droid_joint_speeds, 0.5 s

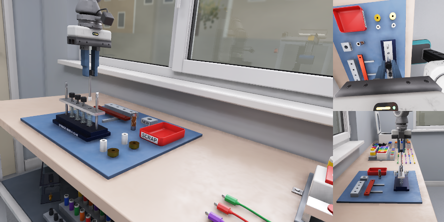R joints 36 13 103 0 63 -125, 448 -282 206, 1 0 -100, -100 2 -1, 17. Torso joints 429. Base. Camera 68 -847 284, 78 57 -26, 61 -79 10

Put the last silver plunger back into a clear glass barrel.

[0.00, 0.04, 0.07, 0.00, -0.11, 0.00, 0.90, 0.000, 0.000, 0.000, 0.000]
